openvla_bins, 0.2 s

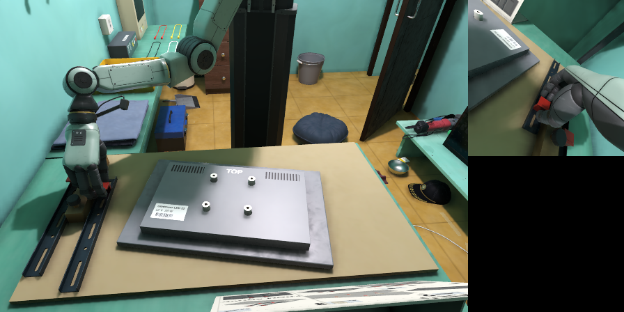R -350 75 781, 1 78 63, 7 62 -78, 35, tips 19 29 148, 31 83 150, 8 83 150, -13 48 80. Base. Camera 595, -1 -78 -62

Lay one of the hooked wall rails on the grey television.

128 130 130 128 128 128 56 128 131 128 128 124 128 128 125 128 128 128 128 128 128 128
